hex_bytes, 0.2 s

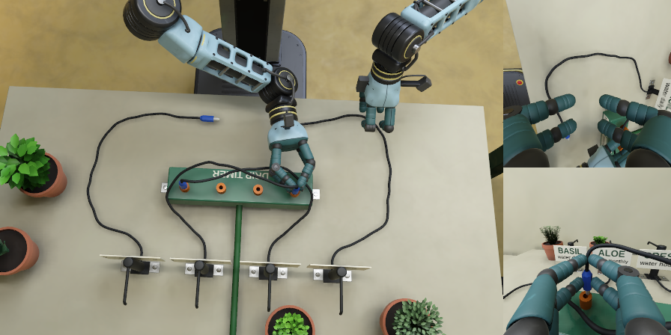R 95 945 243, 15 2 -99, -99 1 -15, 0, tips 19 -7 131, 19 9 132, -19 12 130, -19 -12 130. L 259 941 379, 0 94 -34, -4 -34 -94, 26, tips 18 21 109, 19 -21 109, -19 -21 109, -19 21 109. Camera 1058, 0 96 28, 100 0 0

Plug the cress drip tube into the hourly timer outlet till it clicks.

8098097FF800800800FFF800800800800800800800800800800800800800803803800800800C3A800800800800800800800800800800800800
